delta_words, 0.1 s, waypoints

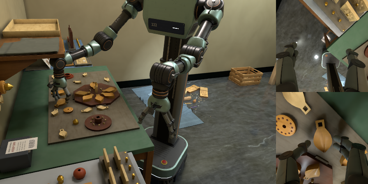R -428 676 1145, 0 100 0, -88 0 48, 60, tips 0 -39 145, 12 38 146, -12 38 146. L 102 529 706, 0 100 0, -86 0 52, 126, tips 0 75 145, 12 -74 147, -12 -74 147. Base. Camera 720, 2 47 88, 100 -5 0

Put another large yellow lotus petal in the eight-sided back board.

R right 1 down 5 tipaway 0 open 1t500500500i500500500m500501500 L right 1 up 1 tipaway 0 B501500500
